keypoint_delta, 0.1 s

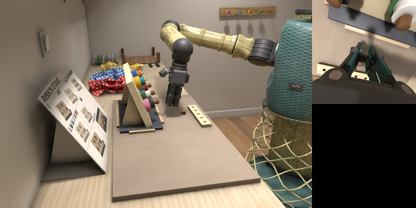R 63 396 1011, -18 98 -2, -16 -1 99, 19. Base. Camera 1262, -1 37 93, 100 2 0

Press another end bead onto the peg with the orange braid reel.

R509477516460490512467490475 B500500500
